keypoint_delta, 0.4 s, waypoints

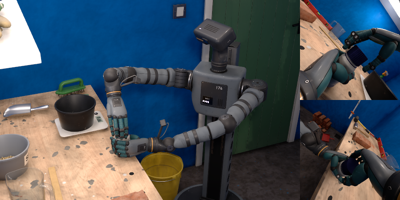R -117 870 1400, 0 100 0, 26 0 -97, 75, tips 15 3 124, 21 93 126, 4 94 126, -13 88 122, -28 89 109. L -146 915 1414, -86 -3 50, 50 10 86, 20, tips 13 -26 122, 19 -68 123, 4 -55 124, -12 -58 120, -30 -69 109. Camera 1868, 0 47 89, 100 0 0

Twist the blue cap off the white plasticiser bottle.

R502500497568500488433500512t500500500i500496500m500496500r500502500l500502499 L506501511475500458496503481t502459483i500515497m501512494r500501500l501504499
